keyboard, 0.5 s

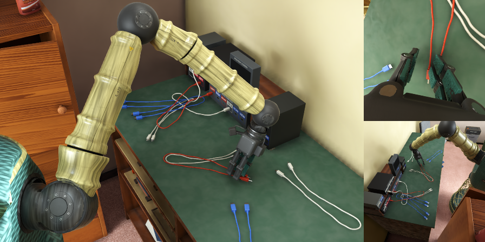R 158 1001 985, -35 92 -17, 58 36 73, 36. Base. Camera 1862, -2 62 78, 100 3 0

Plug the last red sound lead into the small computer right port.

> d14 r3 w15 x1
